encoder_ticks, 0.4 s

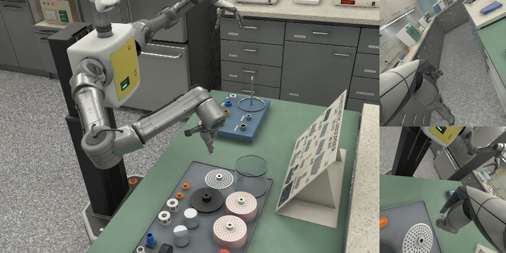R joints 53 67 -37 105 119 -88 -75, 567 -274 129, 12 7 -99, -51 86 0, 5, tips 16 35 134, 17 66 135, 7 48 68, -11 47 60. L joints -6 81 38 131 73 -99 50, 444 539 275, -1 0 -100, -93 -36 1, 104, tips 9 10 133, 25 -112 135, 7 -113 135, -11 -113 131. Torso joints 695. Base. Camera 888 -1304 954, -29 77 -56, 95 31 -7
2656,2809,1629,3237,3403,1048,1197,5,16,35,134,17,66,135,7,48,68,-11,47,60,1983,2965,2479,3543,2881,923,2620,104,9,10,133,25,-112,135,7,-113,135,-11,-113,131,695,0,0,2048

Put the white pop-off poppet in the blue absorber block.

2728,2680,1575,3223,3330,1088,1297,0,16,45,131,18,56,132,6,48,68,-11,47,60,1982,2962,2479,3544,2879,924,2620,104,9,10,133,25,-112,135,7,-113,135,-11,-113,131,696,0,0,2048
